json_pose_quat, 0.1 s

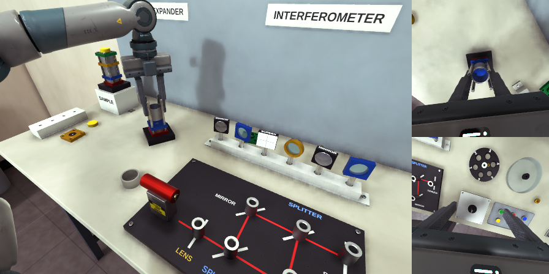R 365 -373 240, 0 0 -100, 0 -100 0, 128. L 600 412 103, 0 0 -100, 76 -66 0, 46. Base. Head 23 35. Camera 135 35 396, 76 32 -57, 39 -92 0
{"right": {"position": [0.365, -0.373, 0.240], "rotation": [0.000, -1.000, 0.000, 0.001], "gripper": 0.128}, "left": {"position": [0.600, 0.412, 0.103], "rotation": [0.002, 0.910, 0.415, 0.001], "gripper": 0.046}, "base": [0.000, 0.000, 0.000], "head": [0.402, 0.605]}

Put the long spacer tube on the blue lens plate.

{"left": {"position": [0.600, 0.412, 0.083], "rotation": [0.003, 0.910, 0.415, 0.001], "gripper": 0.040}}
